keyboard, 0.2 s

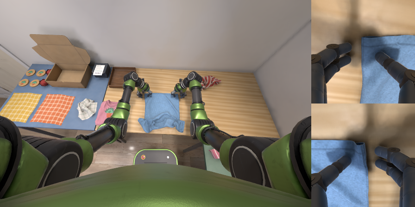R 184 833 491, 0 100 0, 100 0 0, 38, tips 0 -28 145, 12 27 146, -12 27 147. L -90 834 494, 0 100 0, 100 0 0, 38, tips 0 28 146, 12 -27 147, -12 -27 147. Base. Head 0 63. Camera 852, 0 89 45, 100 0 0

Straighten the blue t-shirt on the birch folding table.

R> x1 L> f2
